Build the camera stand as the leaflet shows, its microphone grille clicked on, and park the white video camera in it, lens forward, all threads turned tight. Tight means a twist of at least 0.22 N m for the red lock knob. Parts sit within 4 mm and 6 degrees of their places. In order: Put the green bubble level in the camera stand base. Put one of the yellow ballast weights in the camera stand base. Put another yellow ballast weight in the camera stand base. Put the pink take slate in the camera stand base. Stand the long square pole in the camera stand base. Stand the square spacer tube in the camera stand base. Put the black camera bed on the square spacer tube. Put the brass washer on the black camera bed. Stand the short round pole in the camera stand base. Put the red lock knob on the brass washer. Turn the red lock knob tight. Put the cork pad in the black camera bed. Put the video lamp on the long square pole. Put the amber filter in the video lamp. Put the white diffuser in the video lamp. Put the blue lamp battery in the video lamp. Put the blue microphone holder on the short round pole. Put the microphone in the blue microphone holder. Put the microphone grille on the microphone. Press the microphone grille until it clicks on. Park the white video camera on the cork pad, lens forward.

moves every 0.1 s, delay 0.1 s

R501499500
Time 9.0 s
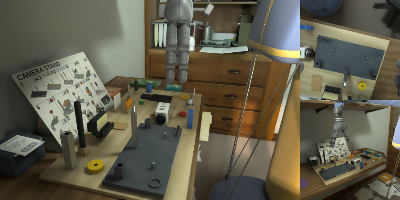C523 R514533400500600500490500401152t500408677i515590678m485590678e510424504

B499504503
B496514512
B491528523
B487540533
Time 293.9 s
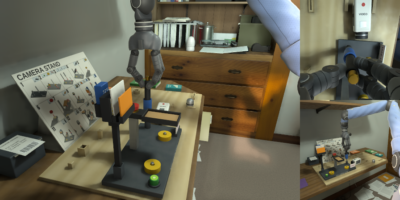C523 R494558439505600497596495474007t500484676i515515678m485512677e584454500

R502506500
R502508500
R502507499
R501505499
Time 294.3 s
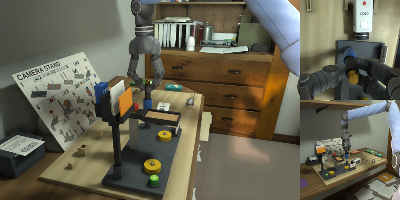C523 R494562439505600498596495474007t500484676i515515678m485512677e583456501

R501504500
R501503500
hold
R502498500
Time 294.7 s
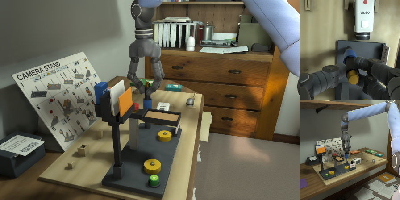C523 R494564439504600498596495474007t500484676i515515677m485512677e582457502

R501497500
hold
hold
R502498499
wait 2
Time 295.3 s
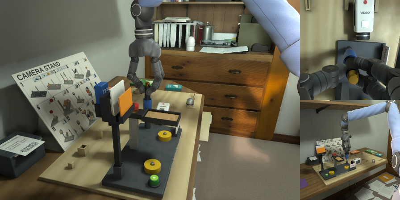C523 R494564439505600498596495474007t500484676i515515677m485512677e582457502

hold
Rt500511495i500490496m500492497
R501498500500499500500t500501500i500499500m500499500
Rt500499500i500501500m500501500
R502498500500501500500t500498500i500503500m500503500
Rt500497499i500503499m500504499
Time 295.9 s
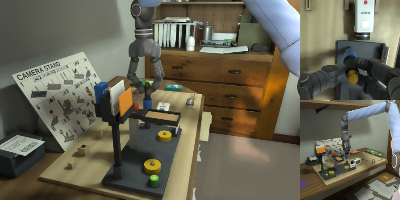C523 R494564439505600498597495475010t500482677i515517678m485513678e582457501

R501496499t500492500i500508500m500511500
R501492499t500483500i500518500m500521500
R501489500t500487500i500513500m500516500
R502485500t500492500i500508500m500510500
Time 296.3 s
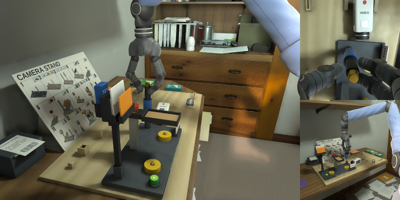C523 R494563439505600497596495474029t500473676i515526678m485524678e582456501

R502481499
R502479499
R502479500
R504483504500499500500
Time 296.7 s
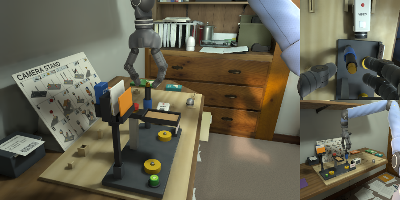C523 R494555439505600497596495474045t500466676i515533678m485533678e585453499

R507489509501498500500
R515497518501497500500
R523502526500496500500
R530510534500494501500
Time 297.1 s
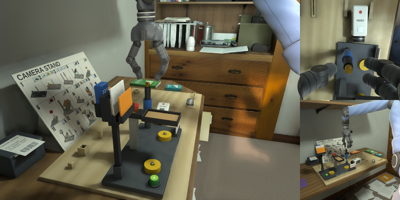C523 R497551443505600498597495476045t500466676i515533678m485534678e590451500

R533517538500494501500e532513529
R534521538501494500500e531513527
R534522536501494500500e530514525
R534524535501493500500
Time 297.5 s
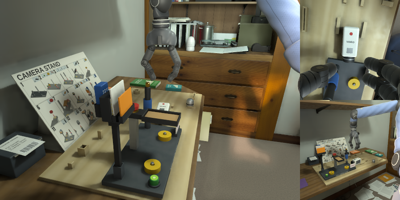C523 R510558459503600498599496485045t500466676i515533678m485534678e605456513

R533525536501493500500
R533525536501494500500
R533526535501494500500
R533526534501494500500
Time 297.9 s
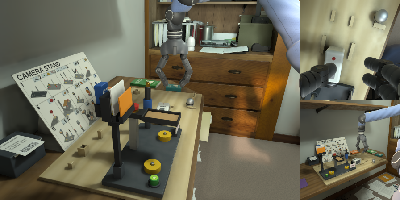C523 R524570475503600498600497495045t500466676i515533678m485534678e620463523

R533526535501494500500
R532527534501495500500
R530527532501495500500
R526523526501496500500
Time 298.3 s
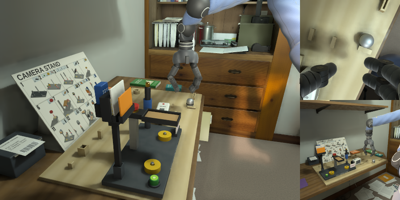C523 R538583491503600499600497504045t500466676i515533678m485534678e636469529

R519516519501497500500
R510508510
R503502502
hold
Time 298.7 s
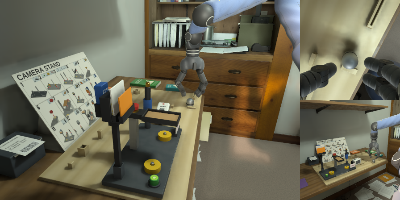C523 R547591500503600499600497508045t500466676i515533678m485534678e645471531

hold
R500498499
hold
hold
R499499498
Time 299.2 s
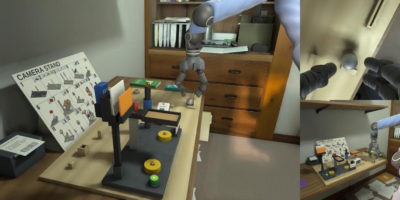C523 R547591500503600499600497508045t500466676i515533678m485534678e644471531

hold
hold
hold
R500507500
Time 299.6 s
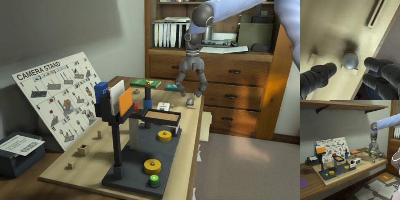C523 R546591500503600499600497508045t500466676i515533678m485534678e644471531

R500515500501500500500
R500518500
R500517500
R501513499
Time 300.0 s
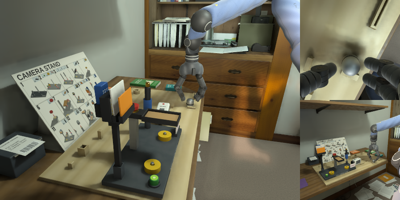C523 R546598500503600500600497508045t500466676i515533678m485534678e641473533

R501509499
R501506499
R500504499
hold
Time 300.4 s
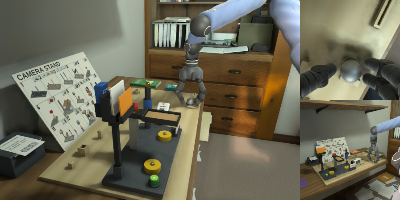C523 R546602500503600500600497508045t500466676i515533678m485534678e640476534

hold
R501499499
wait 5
R501500499
hold
R500499499
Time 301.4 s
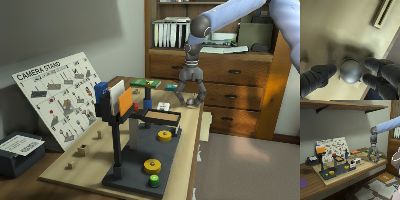C523 R546603500503600500600497508045t500466676i515533678m485534678e639476535

hold
R500498500500500501500t500504500i500495500m500496500
R500498500
R500498499t500504500m500496500
Rt500504500i500495500m500496500
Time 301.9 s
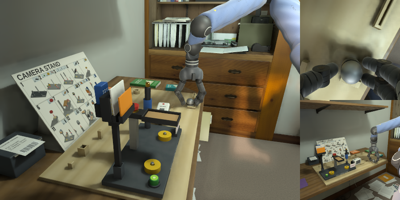C523 R546602500502600500600498508038t500469676i515530678m485530678e640476535

Rt500504500m500496500
Rt500504500i500496500m500496500
Rt500504500i500496500m500496500
Rt500504500i500495500m500496500
Rt500499500i500501500m500496500
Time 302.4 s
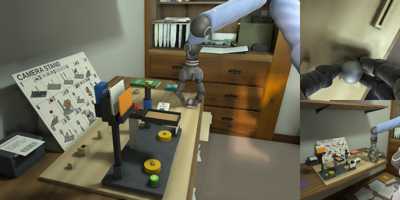C523 R546602500502600500600498508029t500473676i515525678m485526678e640476535

Rt500504499i500497499m500498500
R500498500t500511496i500492497m500493498
R500495500t500518494i500487496m500489496
R500491499t500513496i500490497m500491497
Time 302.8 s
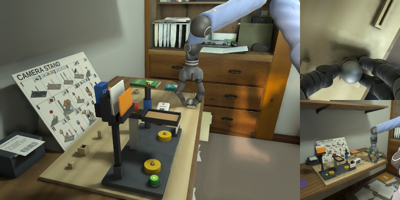C523 R546602500502600500600498508027t500475676i515524678m485524678e640476535

R501488499t500513496i500489497m500490497
R498483496501501500500
R492477492500503500500t500514495
R486471486500506500500i500488496m500489496
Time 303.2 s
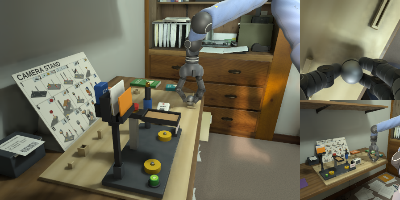C523 R546597500502600501600498508025t500476676i515524678m485524678e641474533

R480465479500507500500
R476462473500506500500t500516494i500487496m500488496
R475462471500505500500t500518494i500486496m500487496
R474463470500505500500t500518493i500485495m500486495
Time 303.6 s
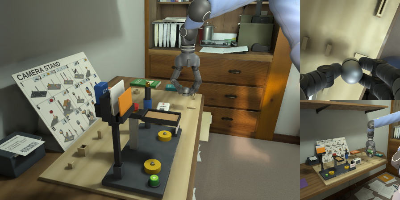C523 R538583491502600501600498499025t500476676i515523678m485524678e635468529

R474465469499504500500
R474467469499503500500
R474468468499503500500
R474468467499503500500
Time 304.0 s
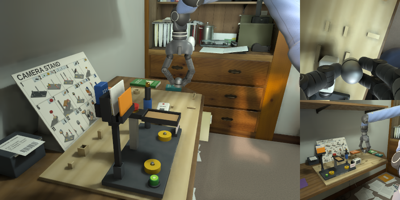C523 R526568478502600501600498492025t500476676i515523678m485524678e623462523

R473469467500503500500
R472471465500503500500
R473473465499503500500
R472475465499504500500
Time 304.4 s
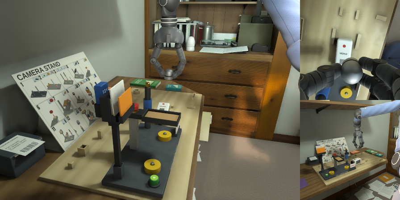C523 R514555463503600501599497488025t500476676i515523678m485524678e610454512

R471479463499505501500
R472487464499505501500
R475495468499506501500
R481503476499505500500
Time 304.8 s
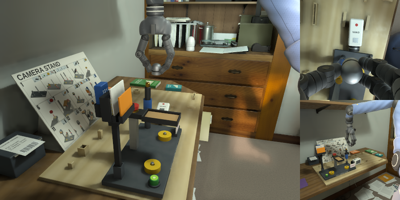C523 R501546447503600500598497481025t500476676i515523678m485524678e596449501

R487508484499504500500
R493507490499503501500
R499502496
hold
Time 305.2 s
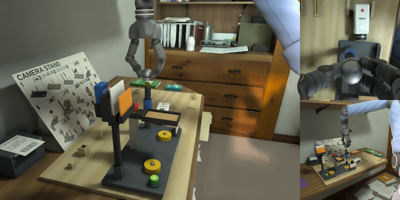C523 R494549439503600499597497474025t500476676i515523678m485524678e587450496

hold
hold
hold
hold
hold
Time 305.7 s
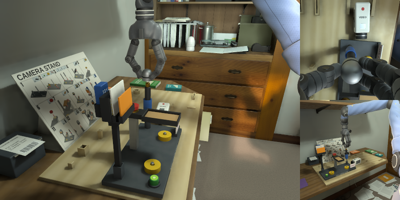C523 R494549439502600499597497474025t500476676i515523678m485524678e587450497

R502498500
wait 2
R502501499501500500500
R502502498502500500500
R502502497
R503502498501500500500
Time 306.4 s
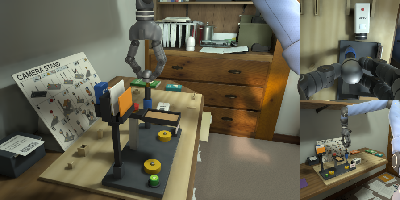C523 R494550439503600500597498474025t500476676i515523678m485524678e587450496

R503502499
R502501499
R501502499
R501503500
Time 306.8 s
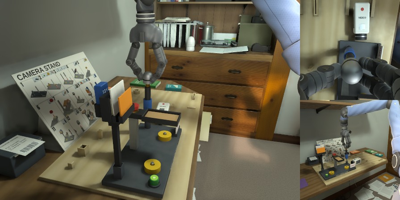C523 R494552438503600501597498474025t500476676i515523678m485524678e586450496

R501504500
R502504500
R502504500
R501504500
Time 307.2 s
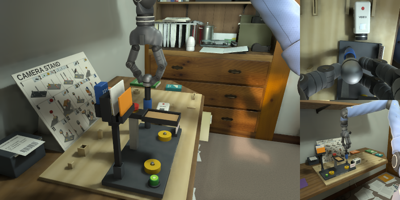C523 R494554439503600501597498474025t500476676i515523678m485524678e585451497

R501503500e496501498
R502503499
R502501499
hold
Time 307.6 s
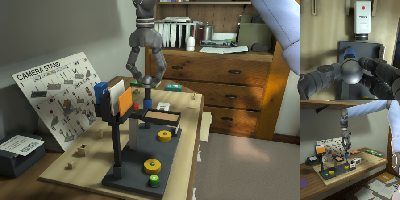C523 R494556438503600501597498474025t500476676i515523678m485524677e585451497

R501500501
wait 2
Rt500513496i500489497m500489497
Rt500505499i500496499m500496499
Rt500499500i500501500m500501500
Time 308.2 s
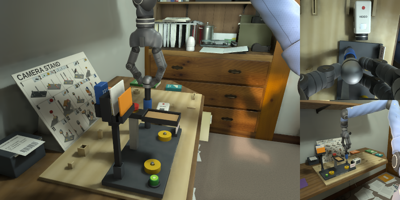C523 R494555439503600501597498474025t500476676i515523678m485524677e585451497

R502502500t500498500i500502500m500502500
R502511500t500497500i500503500m500503500
R502522501499500500500t500496500i500504500m500504500
R501531501t500494500i500506500m500505500
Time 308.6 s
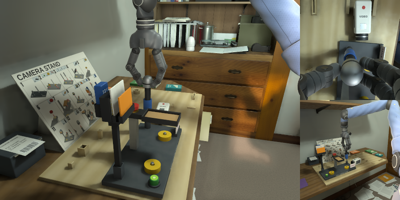C523 R494558439503600501597498474030t500473676i515526678m485526678e584452498

R501536501
R502534499
R502529499
R502521500
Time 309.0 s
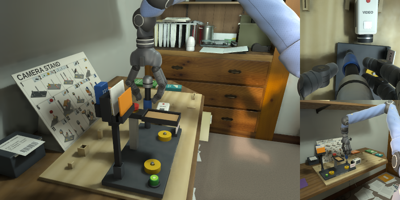C523 R494573439503600500597497474040t500468676i515531678m485531678e579460503

R502516500m500501500
R501512500
R502514500
R501516500
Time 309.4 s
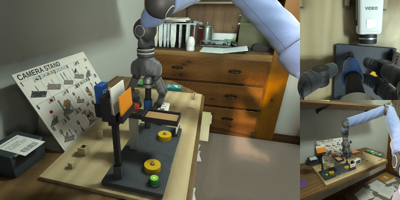C523 R494579439502600500597498474041t500467676i515531678m485531678e576463505

R502518501
R502518501
hold
hold
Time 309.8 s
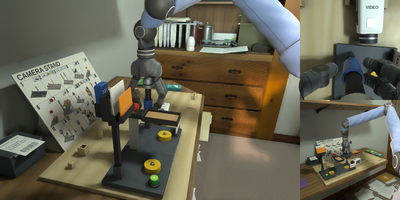C523 R494580439502600500597498474041t500467676i515531678m485532678e575464505

hold
R502510501t500491500i500509500m500509500
R502500501t500487500i500512500m500512500
R502481500
R503459499i500506500
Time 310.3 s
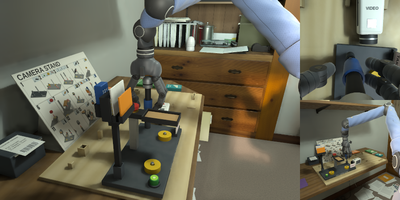C523 R494579439503600500597497474055t500460676i515538678m485538678e576464505

R503444499
R504443499
R502446499
R501451500
